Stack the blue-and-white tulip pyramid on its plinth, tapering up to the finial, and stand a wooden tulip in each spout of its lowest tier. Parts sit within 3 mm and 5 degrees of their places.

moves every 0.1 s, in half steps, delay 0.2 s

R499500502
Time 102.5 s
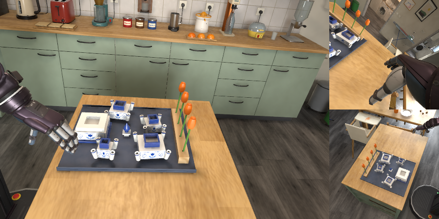C533 R445598359500600500600500500081t513490603i518589604m503590605r489590602l476588586e362547328

hold
Ri501500500r500491501l500498501
Rm501500500r500464495l502480506
Ri502500500m502500500r502446473l505455497
Rr502457456l506448473
Rr502480463l503468461
Rl501489471
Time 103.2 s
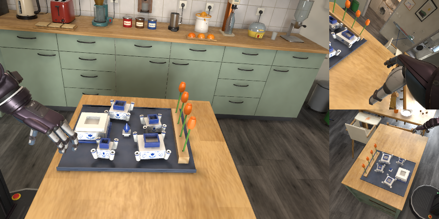C533 R445598359500600500600500500081t513490603i519589604m504590605r489553596l478566591e362547328

Rl500500486
Rr500500496l501500495
B502500506
Rr500501497 B506500521
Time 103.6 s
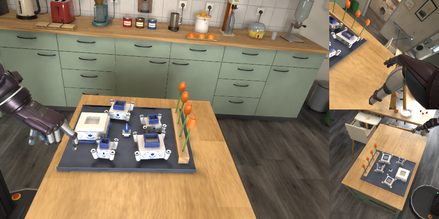C533 R445598359500600500600500500081t513489603i520589604m505590605r491533559l482532553e362547328

Rr500500499 B511500539
Rr500500499 B514500551
B515500554
B513500549
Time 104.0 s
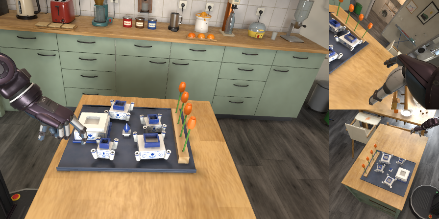C533 R451598366500600500600500506081t513489603i520589604m505590605r491534556l482532551e371547331

B509500534
B504500516
B504499515
B507498528
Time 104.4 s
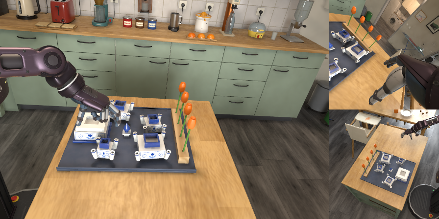C533 R466598384500600500598500519081t513489603i520589604m505590605r492534556l482532550e390547337

B512497545
B514497553
B514497552
B511498541
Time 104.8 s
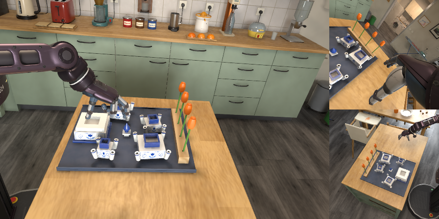C533 R472597394500600500596500527081t513489603i520589604m505590605r492534556l482532550e401547342

R493496502 B506499523
hold
hold
hold
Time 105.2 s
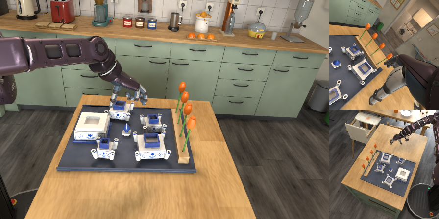C533 R482598412500600500592500539081t513489603i520589604m505590605r492534556l482532550e417546351

hold
hold
hold
hold
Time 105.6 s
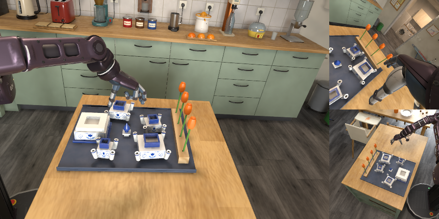C533 R481598411500600500592500539081t513489603i520589604m505590605r492534556l482532550e416547350

hold
hold
R497500503506502502500
R492502504512506507500e495506492
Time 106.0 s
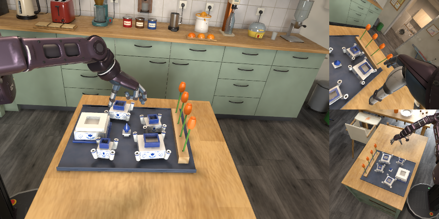C533 R481598411500600500592500539081t513489603i520589604m505590605r492534556l482532550e416547350

R488502504521512512500e490506488
R485502507532518518500e486510484
R483498511543522522500e484516479
R483496513553526525500e481522476
